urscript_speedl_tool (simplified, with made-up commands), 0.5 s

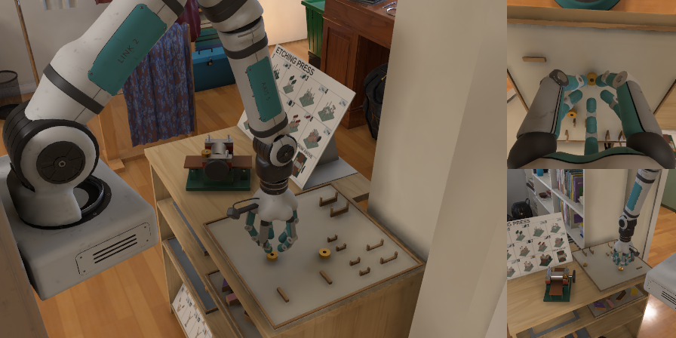R 39 776 878, 0 100 0, 41 0 91, 32, tips 0 -24 146, 22 -7 147, 14 19 147, -14 20 147, -23 -8 147. Base. Camera 842, 0 55 83, 100 1 0

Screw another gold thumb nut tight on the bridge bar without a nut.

speedl(in_tool([0.000, 0.000, 0.035, 0.00, 0.00, 0.01]), a=5)
rq_move(200)
set_thumb([0.000, -0.003, 0.000])
set_index([0.001, -0.003, 0.000])
set_middle([0.002, 0.002, 0.000])
set_ring([0.000, 0.002, 0.000])
set_little([-0.002, 0.000, 0.000])
set_base([0.000, 0.000, 0.000])
